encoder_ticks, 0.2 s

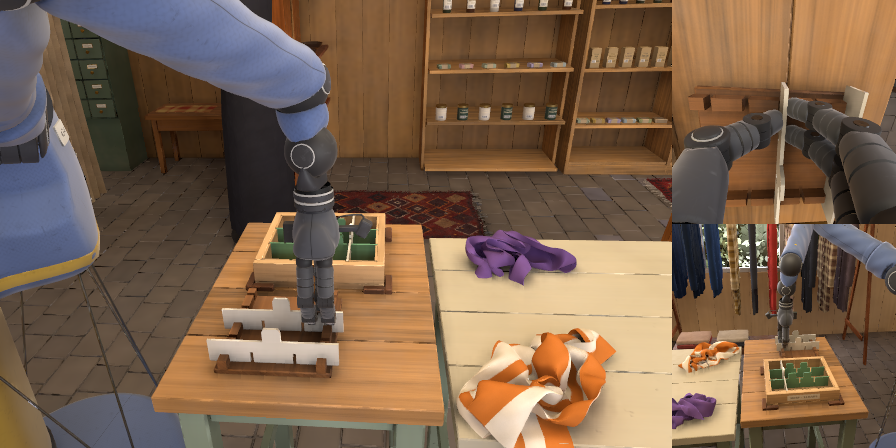R joints -8 116 -4 133 -68 8 -101, 457 -561 53, -3 -9 -100, -56 -83 9, 0, tips 0 -11 176, 15 10 178, -15 10 177. Torso joints 552. Camera 160 -1190 549, 42 80 -44, 88 -48 -3
1955,3372,2000,3560,1279,2138,903,0,0,-11,176,15,10,178,-15,10,177,552

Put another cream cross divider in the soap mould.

1955,3372,2000,3559,1279,2138,903,0,0,12,164,15,-7,169,-15,-7,170,553
